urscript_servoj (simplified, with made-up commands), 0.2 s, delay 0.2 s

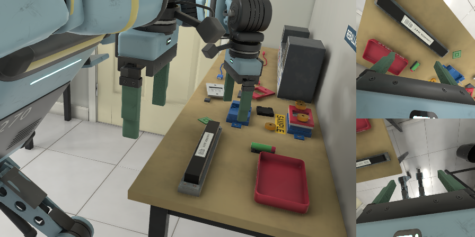R joints 154 36 -86 114 -60 99 -99, 412 -131 236, 0 0 -100, 0 -100 0, 110. L joints 140 41 -91 103 -78 96 -94, 520 195 140, 1 1 -100, -41 91 0, 103. Torso joints 266. Base. Camera 556 -571 446, -19 88 -42, 96 26 9
right: servoj([2.6844, 0.6301, -1.4983, 1.9861, -1.0549, 1.7297, -1.7283])
right: rq_move(0)
left: servoj([2.4491, 0.7207, -1.5950, 1.7928, -1.3628, 1.6701, -1.6433])
left: rq_move(16)
set_torso([0.266])
set_base([0.000, 0.000, 0.0000])

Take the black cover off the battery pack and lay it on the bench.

right: servoj([2.6823, 0.6302, -1.4997, 1.9867, -1.0567, 1.7282, -1.7288])
left: servoj([2.4571, 0.7187, -1.6318, 1.8418, -1.3536, 1.6278, -1.3125])
left: rq_move(128)
set_torso([0.267])
set_base([0.000, 0.000, 0.0001])
